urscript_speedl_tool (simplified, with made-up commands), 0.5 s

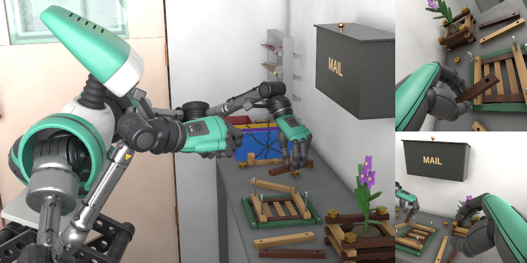R 32 351 1018, 31 71 63, 90 -42 4, 32, tips 15 23 124, 24 70 125, 6 70 125, -10 40 66, -21 39 60. L 240 531 1378, 1 100 0, -49 0 87, 15, tips 15 -31 124, 23 -61 124, 6 -60 125, -10 -43 56, -22 -42 51. Base. Camera 641, -1 29 96, 100 4 0

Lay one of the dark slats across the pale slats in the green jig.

right: speedl(in_tool([0.000, 0.000, 0.000, 0.00, 0.00, 0.00]), a=5)
right: rq_move(171)
right: set_thumb([0.000, 0.000, 0.000])
right: set_index([0.000, 0.000, 0.000])
right: set_middle([0.000, 0.000, 0.000])
right: set_ring([0.000, 0.000, 0.000])
right: set_little([0.000, 0.000, 0.000])
left: speedl(in_tool([0.087, 0.016, 0.003, 0.00, 0.01, 0.78]), a=5)
left: rq_move(255)
left: set_thumb([0.000, 0.000, 0.000])
left: set_index([0.000, 0.000, 0.000])
left: set_middle([0.000, 0.000, 0.000])
left: set_ring([0.000, 0.000, 0.000])
left: set_little([0.000, 0.000, 0.000])
set_base([0.000, 0.000, 0.000])
